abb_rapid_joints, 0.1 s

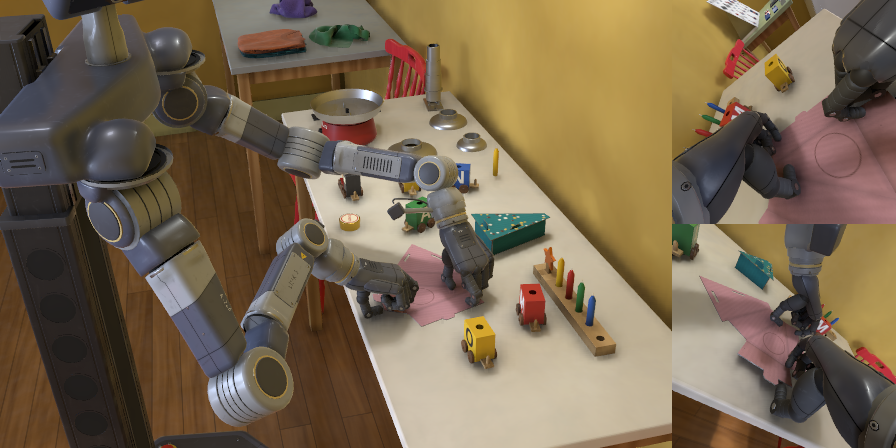R joints 36 39 -101 107 -6 -76 68, 449 -16 2, 20 3 -98, 97 13 20, 17, tips 17 25 106, 17 69 107, 6 44 74, -10 40 66, -21 39 60. L joints 18 55 -63 59 71 -61 -42, 581 17 -3, 1 -1 -100, -38 93 -1, 25, tips 18 -19 106, 16 -74 108, 6 -43 74, -10 -40 66, -21 -39 60. Torso joints 503. Base. Camera 354 -1183 876, 0 86 -50, 100 -4 -6
T_ROB_R: MoveAbsJ [36.1,38.7,-100.7,106.9,-6.5,-76.2,68.2], vmax, fine, tool0;
T_ROB_R: g_MoveTo 16.8;
T_ROB_R: Set_thumb [16.9,24.5,106.3];
T_ROB_R: Set_index [17.1,69.1,107.3];
T_ROB_R: Set_middle [6.2,43.5,74.3];
T_ROB_R: Set_ring [-10.0,40.1,66.1];
T_ROB_R: Set_little [-21.4,38.8,59.9];
T_ROB_L: MoveAbsJ [18.0,54.8,-63.1,59.1,70.7,-61.2,-42.0], vmax, fine, tool0;
T_ROB_L: g_MoveTo 25.1;
T_ROB_L: Set_thumb [18.0,-18.7,106.4];
T_ROB_L: Set_index [16.3,-74.4,107.6];
T_ROB_L: Set_middle [6.1,-43.3,74.0];
T_ROB_L: Set_ring [-9.9,-40.4,65.9];
T_ROB_L: Set_little [-21.3,-39.3,59.7];
Set_torso [502.9];
Set_base [0.0,0.0,0.0];

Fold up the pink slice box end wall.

T_ROB_R: MoveAbsJ [34.4,39.6,-98.2,106.5,-4.9,-76.5,67.2], vmax, fine, tool0;
T_ROB_R: g_MoveTo 16.9;
T_ROB_R: Set_thumb [17.0,24.3,106.3];
T_ROB_R: Set_index [16.6,69.8,107.5];
T_ROB_R: Set_middle [5.9,42.9,74.0];
T_ROB_R: Set_ring [-10.2,40.3,65.5];
T_ROB_R: Set_little [-21.0,38.8,60.2];
T_ROB_L: MoveAbsJ [17.6,54.4,-63.4,58.2,70.4,-60.8,-42.1], vmax, fine, tool0;
T_ROB_L: g_MoveTo 30.1;
T_ROB_L: Set_thumb [20.0,-17.6,107.5];
T_ROB_L: Set_index [14.5,-81.1,110.6];
T_ROB_L: Set_middle [6.1,-43.0,74.7];
T_ROB_L: Set_ring [-10.0,-40.7,66.0];
T_ROB_L: Set_little [-20.6,-38.7,59.7];
